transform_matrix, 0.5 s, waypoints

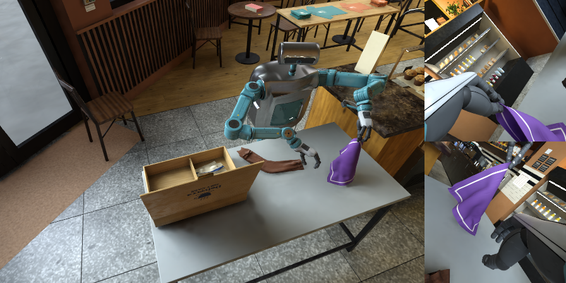R 558 -83 102, 28 19 -94, 77 54 34, 41, tips 15 19 124, 21 74 125, 4 75 126. L 619 103 284, 32 -13 -94, -87 36 -34, 0, tips 13 -40 125, 23 -48 125, 3 -50 125. Base. Camera 1232 -857 1162, -68 22 -70, 32 95 -2
right matrix: -0.571 0.772 0.279 0.558 0.821 0.537 0.192 -0.083 -0.001 0.339 -0.941 0.102; gripper: 0.041; thumb: 0.015 0.019 0.124; index: 0.021 0.074 0.125; middle: 0.004 0.075 0.126
left matrix: -0.379 -0.870 0.316 0.619 -0.925 0.356 -0.130 0.103 0.001 -0.341 -0.940 0.284; gripper: 0.000; thumb: 0.013 -0.040 0.125; index: 0.023 -0.048 0.125; middle: 0.003 -0.050 0.125
base: 0.000 0.000 0.000

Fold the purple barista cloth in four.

right thumb: 0.015 0.018 0.124; index: 0.022 0.074 0.125; middle: 0.004 0.074 0.126
left thumb: 0.017 -0.064 0.116; index: 0.019 -0.034 0.118; middle: 0.004 -0.044 0.122
